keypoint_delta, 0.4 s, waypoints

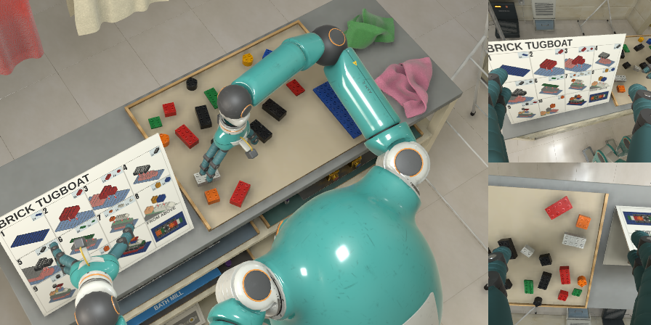R 45 1500 841, 0 100 0, -76 0 -65, 126, tips 0 -75 146, 12 74 147, -12 74 147. L -228 1341 555, -19 58 79, 95 -11 30, 126, tips 0 75 145, 12 -74 147, -12 -74 147. Base. Camera 1720, 4 87 48, 100 -5 0

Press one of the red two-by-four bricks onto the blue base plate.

R501500500499500501499500501 L500500500 B506527523
